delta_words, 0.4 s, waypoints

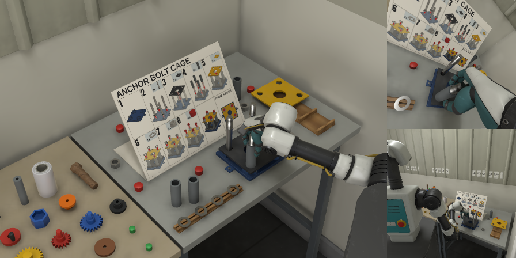R 152 1124 1196, -3 100 2, -38 -3 92, 42, tips 14 20 125, 21 77 125, 3 76 125, -10 41 66, -22 39 60. Base. Camera 1237, -1 66 75, 100 2 0

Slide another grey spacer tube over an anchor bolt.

R left 9 up 61 near 4 ccw 2 open 5t500495500i502500500m502501500r500500500l501500500 B500500500
